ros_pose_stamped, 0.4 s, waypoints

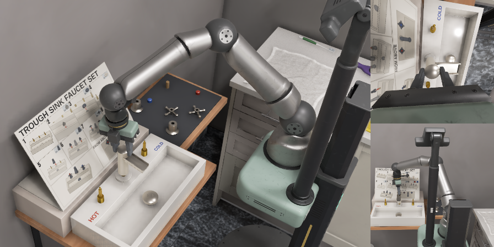R 456 378 215, -7 -9 -99, -98 -19 8, 38. Camera -207 1254 1382, 33 -64 -69, -85 -52 7
pose: {position: {x: 0.4563, y: 0.3783, z: 0.2155}, orientation: {x: 0.770, y: -0.636, z: 0.001, w: 0.055}}
gripper: {position: 0.0379}

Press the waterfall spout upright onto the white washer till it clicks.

pose: {position: {x: 0.4565, y: 0.3784, z: 0.2004}, orientation: {x: 0.770, y: -0.636, z: 0.001, w: 0.055}}
gripper: {position: 0.0284}
